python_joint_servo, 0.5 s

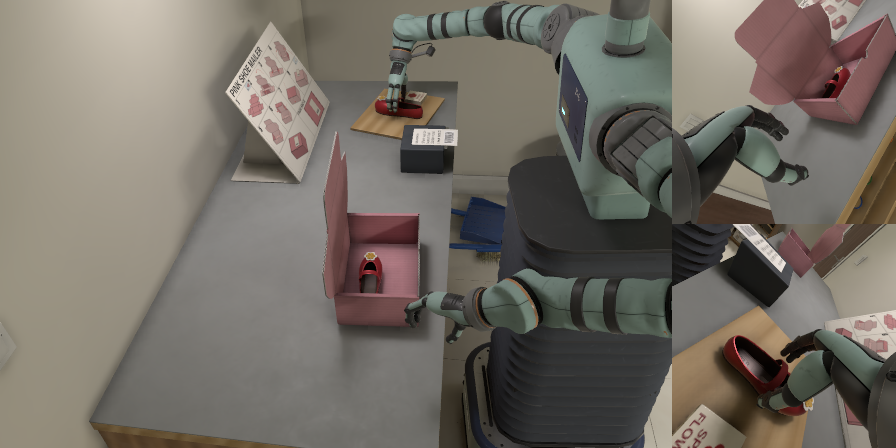R joints 28 73 -29 50 149 -96 -70, 412 -556 47, 0 0 -100, 39 92 0, 60, tips 13 3 105, 18 76 105, 4 76 105. L joints -43 93 20 128 72 -16 18, 359 367 137, 23 -11 -97, -87 41 -26, 50, tips 13 -8 104, 17 -71 106, 4 -71 105. Torso joints 295. Base. Camera 407 1034 937, 11 -76 -64, -99 -7 -8
right.servo_j([0.486, 1.273, -0.507, 0.876, 2.602, -1.667, -1.221])
right.gripper.move(0.060)
right.move_thumb(0.013, 0.003, 0.105)
right.move_index(0.018, 0.076, 0.105)
right.move_middle(0.004, 0.076, 0.105)
left.servo_j([-0.749, 1.632, 0.348, 2.228, 1.263, -0.280, 0.317])
left.gripper.move(0.050)
left.move_thumb(0.013, -0.008, 0.104)
left.move_index(0.017, -0.071, 0.106)
left.move_middle(0.004, -0.071, 0.105)
torso.move(0.295)
base.move(0.000, 0.000, 0.000)

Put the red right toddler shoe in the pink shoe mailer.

right.servo_j([0.480, 1.231, -0.477, 0.840, 2.559, -1.670, -1.240])
right.gripper.move(0.045)
right.move_thumb(0.012, 0.011, 0.105)
right.move_index(0.018, 0.068, 0.105)
right.move_middle(0.004, 0.066, 0.105)
left.servo_j([-0.749, 1.631, 0.348, 2.228, 1.262, -0.281, 0.317])
